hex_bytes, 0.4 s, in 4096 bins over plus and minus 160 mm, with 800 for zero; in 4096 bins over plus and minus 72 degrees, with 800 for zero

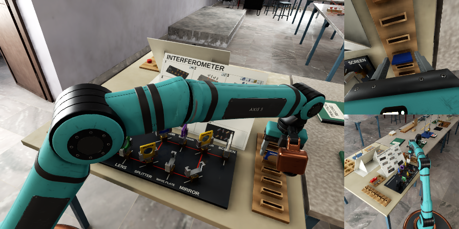R 371 523 470, 0 100 0, 93 0 -36, 68. Base. Camera 580, 2 61 79, 100 -3 0

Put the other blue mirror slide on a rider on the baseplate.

801806803800800800E5B800800800
